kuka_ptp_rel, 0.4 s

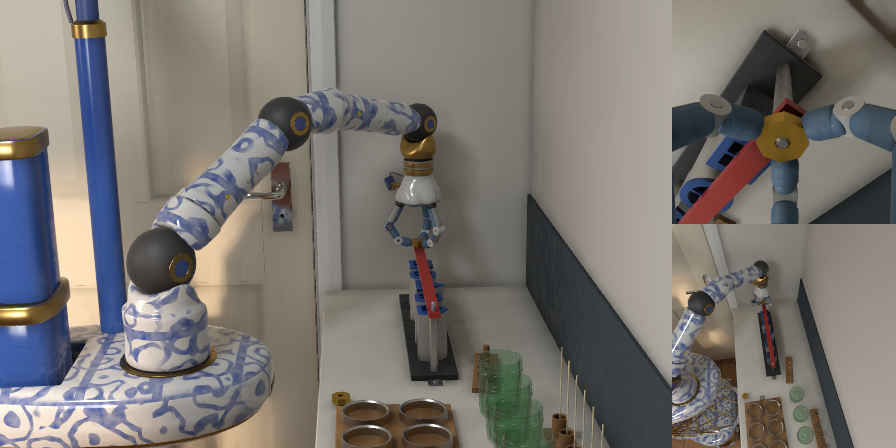R joints -47 50 -10 53 8 77 32, 509 404 121, 0 0 -100, 99 12 0, 26, tips 0 -22 132, 18 10 133, -17 11 133. Torso joints 463. Base. Camera 361 -1640 720, -1 97 -26, 100 0 -3

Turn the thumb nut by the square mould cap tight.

PTP_REL {A1 0.05, A2 0.06, A3 0.02, A4 0.02, A5 0.00, A6 -0.06, A7 -0.04}
GRIP(36.4)
SET_thumb({thumb_x 0.0, thumb_y -5.5, thumb_z 0.2})
SET_index({index_x 7.2, index_y 3.6, index_z 0.0})
SET_middle({middle_x -7.0, middle_y 3.3, middle_z 0.1})
